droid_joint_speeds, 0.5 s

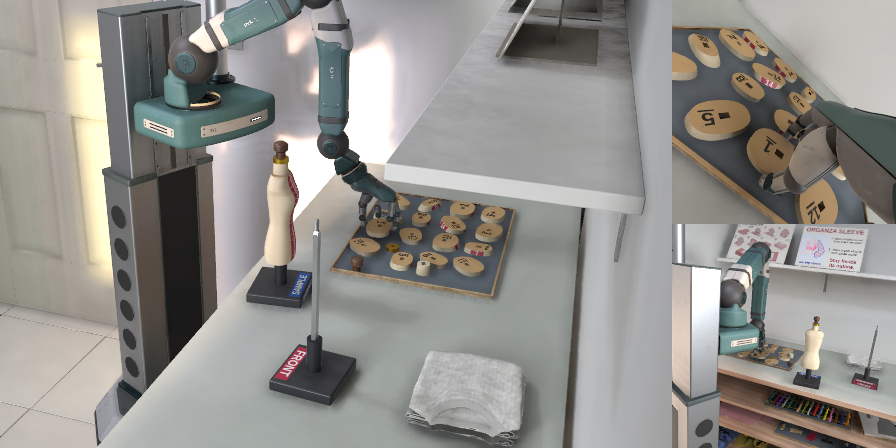R joints -31 52 127 -37 6, 436 252 32, -2 6 -100, 89 45 1, 38, tips 15 11 124, 15 83 126, 6 44 69. Torso joints 730. Base. Camera 1542 -1178 861, -60 68 -42, 74 67 3

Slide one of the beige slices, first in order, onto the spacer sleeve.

[0.00, -0.07, 0.04, 0.04, 0.00, 0.76, 0.000, 0.000, 0.000, 0.000, 0.000, 0.000, 0.000, 0.000, 0.000, 0.000, 0.000, 0.000, 0.000]
